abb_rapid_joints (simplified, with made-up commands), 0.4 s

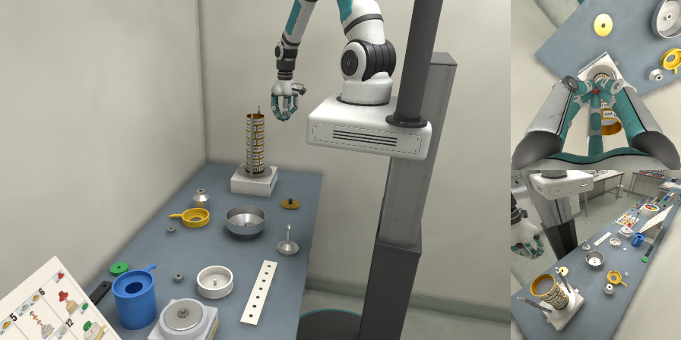R joints 43 26 120 1 34 -52, 390 -303 359, 1 0 -100, 99 15 1, 11, tips 0 -15 147, 14 -4 148, 8 11 146, -8 10 147, -13 -4 148. Torso joints 918. Base. Camera -40 1046 749, 34 -85 -41, -92 -38 1
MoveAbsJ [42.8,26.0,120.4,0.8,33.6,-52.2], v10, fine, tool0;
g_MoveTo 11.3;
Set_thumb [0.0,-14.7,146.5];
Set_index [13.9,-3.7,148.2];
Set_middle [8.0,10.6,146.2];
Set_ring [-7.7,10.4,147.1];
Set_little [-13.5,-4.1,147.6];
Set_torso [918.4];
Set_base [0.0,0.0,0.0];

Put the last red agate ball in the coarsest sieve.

MoveAbsJ [43.0,31.4,108.1,0.2,40.2,-52.0], v200, fine, tool0;
g_MoveTo 0.0;
Set_thumb [0.0,-9.9,144.6];
Set_index [3.0,-2.7,142.2];
Set_middle [6.0,7.5,144.2];
Set_ring [-3.7,2.8,142.5];
Set_little [-4.7,-2.8,143.6];
Set_base [0.0,-0.1,0.0];
